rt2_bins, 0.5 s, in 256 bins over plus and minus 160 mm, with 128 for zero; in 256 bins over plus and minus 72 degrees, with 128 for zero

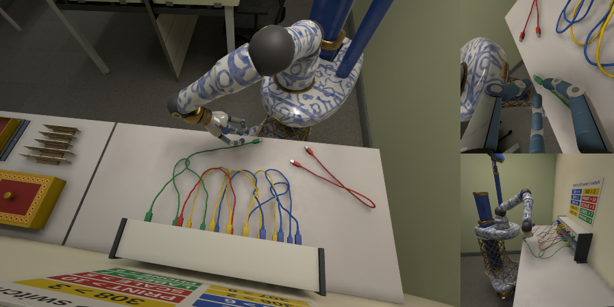R 376 -44 891, -38 67 -64, 55 -39 -74, 23, tips 0 -20 146, 17 10 147, -17 10 147. Base. Camera 706 168 1566, -32 -28 -90, -56 83 -5

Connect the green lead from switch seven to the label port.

0 113 134 93 116 142 134 212 128 128 128 128 128 128 128 128 128 128 128 128
